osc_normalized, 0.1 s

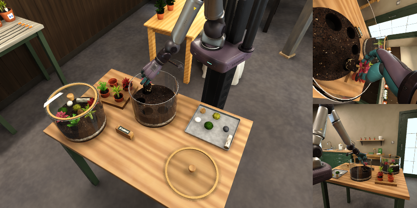R 500 -46 174, 14 -53 -84, 94 35 -6, 34, tips 14 23 124, 24 72 126, 6 72 125, -10 42 57, -22 41 52. Base. Camera 924 678 930, -36 -55 -75, -81 59 -4

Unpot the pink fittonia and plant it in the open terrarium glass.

[0.000, -0.001, -0.017, -0.029, 0.003, 0.000, 0.61, 0.000, 0.000, 0.000, 0.000, 0.000, 0.000, 0.000, 0.000, 0.000, 0.000, 0.000, 0.000, 0.000, 0.000, 0.000, 0.000, 0.000, 0.000]
